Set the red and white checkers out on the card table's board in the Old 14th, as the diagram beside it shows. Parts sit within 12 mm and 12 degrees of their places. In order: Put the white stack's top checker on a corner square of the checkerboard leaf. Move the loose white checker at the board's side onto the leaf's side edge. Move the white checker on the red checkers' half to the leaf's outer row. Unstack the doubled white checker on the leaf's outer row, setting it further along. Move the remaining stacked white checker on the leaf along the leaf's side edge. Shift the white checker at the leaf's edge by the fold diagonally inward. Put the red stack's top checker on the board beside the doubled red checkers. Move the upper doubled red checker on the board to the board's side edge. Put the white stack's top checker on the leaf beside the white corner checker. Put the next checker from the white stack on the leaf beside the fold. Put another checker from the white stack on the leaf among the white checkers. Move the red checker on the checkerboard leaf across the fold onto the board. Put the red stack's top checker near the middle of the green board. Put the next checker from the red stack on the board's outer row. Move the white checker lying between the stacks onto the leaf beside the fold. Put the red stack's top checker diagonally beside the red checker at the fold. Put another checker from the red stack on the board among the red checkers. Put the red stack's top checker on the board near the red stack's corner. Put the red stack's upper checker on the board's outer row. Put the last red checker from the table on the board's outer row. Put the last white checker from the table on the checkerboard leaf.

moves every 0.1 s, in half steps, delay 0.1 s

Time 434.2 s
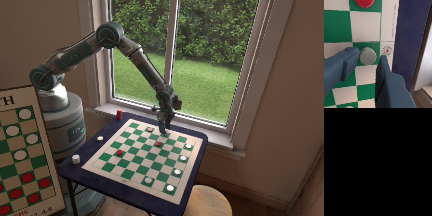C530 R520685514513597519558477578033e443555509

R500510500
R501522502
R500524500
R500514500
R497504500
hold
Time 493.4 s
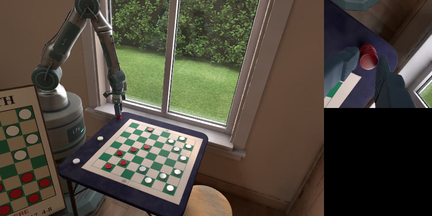C530 R445681551500597523502477597033e415528530

hold
R498498500500500498492
hold
R498498500500500500500
hold
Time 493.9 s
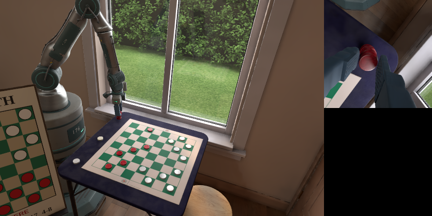C530 R445682552501597523502477597033e415528530

hold
hold
R498494498500500500490
R498476498500500500490
R498460498500500500490
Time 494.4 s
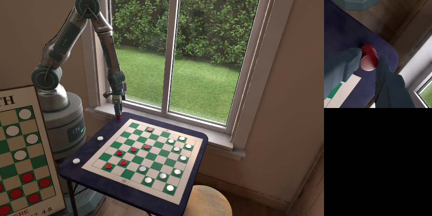C530 R445682552500597523502477597029e415528530

R496468498
hold
R498498500
hold
R498496496
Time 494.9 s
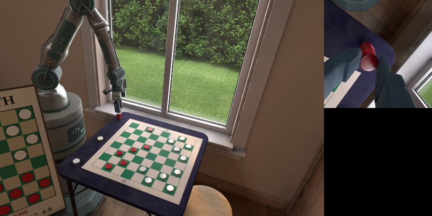C530 R445676551500597523502477597029e410525529

R501494480500504500500
R504492458498508500500
R507496434498512500500
R508502415496516498500
R509508405494518499500
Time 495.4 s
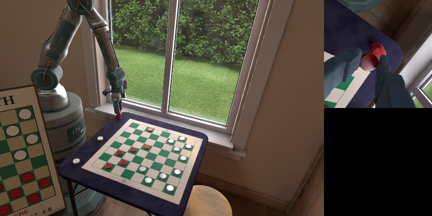C530 R446675544501597523507477597029e410524524

R510510404494518501500
R511514403494518501500
R510516404494518501500
R509516404492518502500
R511518404492518502500
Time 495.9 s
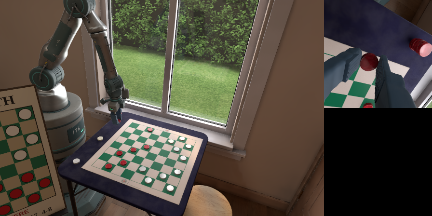C530 R449678519504598519523481595029e413526510

R512522405494516502500
R511524406494516500500
R509528412494516500500
R509530424494516500500
R507532445494512502500
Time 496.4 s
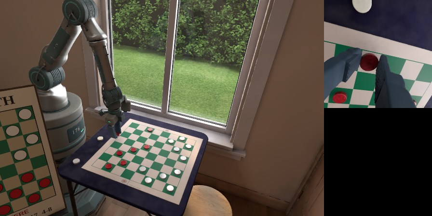C530 R452684494506599514537485592029e417531496

R504528465496510502500
R501520484
R500512496497502499510
R499506503499500498504
R497500504
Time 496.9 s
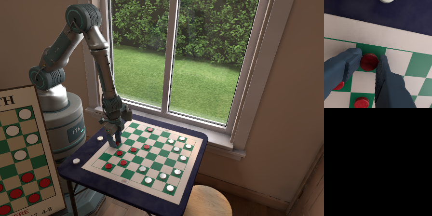C530 R453691485505599511544487589029e422536490

hold
hold
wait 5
R501498502
hold
hold
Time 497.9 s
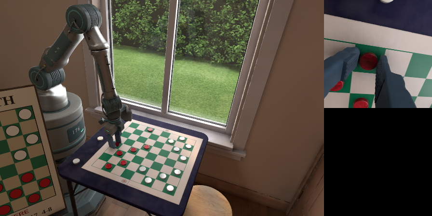C530 R453691485506599511544487589033e422537490

hold
R498482501
R496466505500498500500
R485466510502488499500
R471478514502478499500
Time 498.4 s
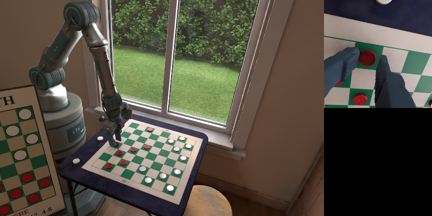C530 R453687486506599512543487589033e420534491

R457488518504470498500
R450492521506466498500
R448496522506464500500
R448496523506464500500
R449498521506464499500
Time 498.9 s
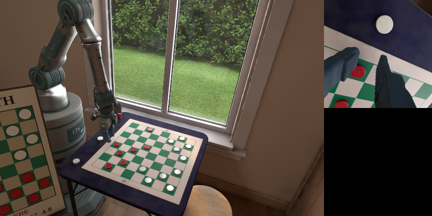C530 R442685491503599517515483597033e415530492

R446500520506464499500
R447504520506464502500
R452506520506466502500
R461510516504472500500
R471510511504478500500
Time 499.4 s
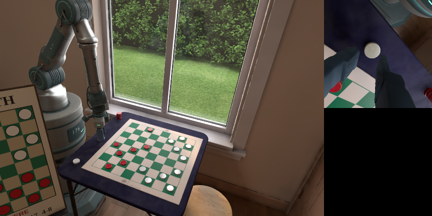C530 R429686496497598522484478596033e413530491

R483506507
R493502503500496500500
hold
hold
R500512502
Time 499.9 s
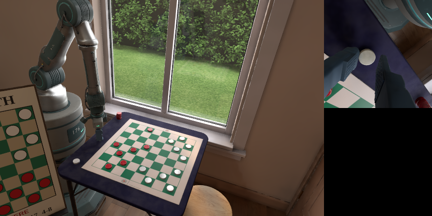C530 R426687497495597522477477595033e414531490

R502524502
R502524502
R500516500500500500500
hold
hold
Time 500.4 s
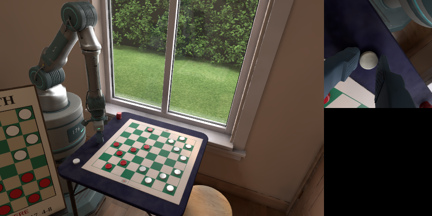C530 R427692497495597522477477595031e419534488

R498504502502500500493
hold
hold
R497502503
R497490505502500500490
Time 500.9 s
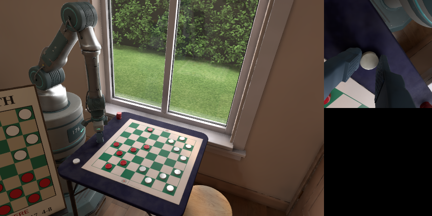C530 R427692496495597522477477595029e419535488

R497470505500500500490
R498464502500500500490
R498478502
hold
R500498500
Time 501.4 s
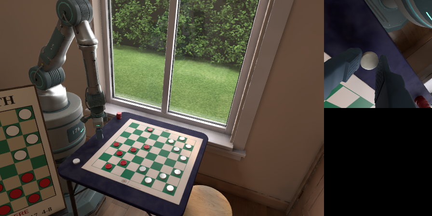C530 R427687497495597523477476594028e414531490

hold
hold
R520492500498506500500
R546486498498514500500
R574484497498522502500
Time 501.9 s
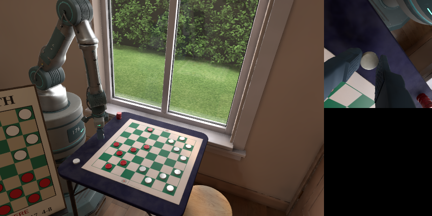C530 R430686497495597522480477595028e414530491

R592484494496528499500
R604488493496530499500
R605490492496530498500
R606492492496530498500
R604492493496532498500
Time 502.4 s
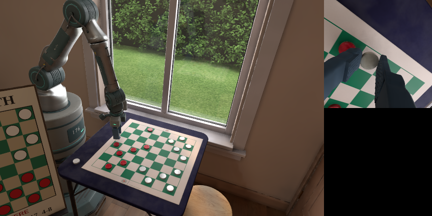C530 R455683495500598520504480598028e418532495

R604494493496532500500
R604496493496530501500
R604500491496530499500
R605502491496530499500
R604504492496530499500
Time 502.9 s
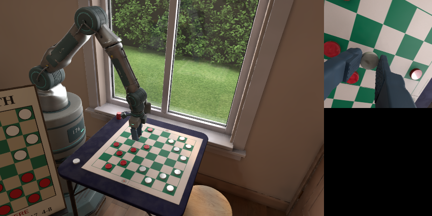C530 R483683493504599516531484594028e427539497

R603508491496530500500
R596514490496530500500
R586520492497526499500
R561526494497520499500
R537528498497516499500
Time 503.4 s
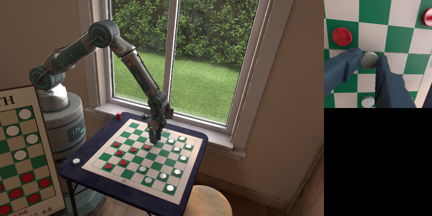C530 R508687491506599511554487583028e439551498

R514522500
R503512498499502498510
R499504498500500497505
R497500500
hold
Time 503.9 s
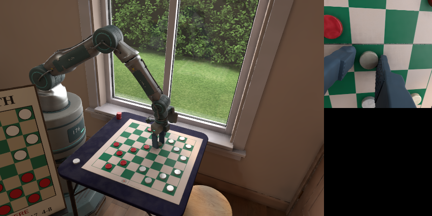C530 R512692490507599510559487580037e443557498

hold
hold
R498480501
R496464505
R477462522500494500500
R454472542502488499500
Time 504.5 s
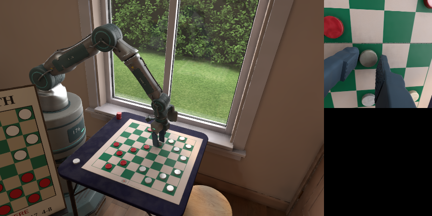C530 R511688491508599510559487580033e442554499

R435478560503482498500
R425480568504480499500
R422482571504480500500
R423486571504480500500
R422486570504480498500
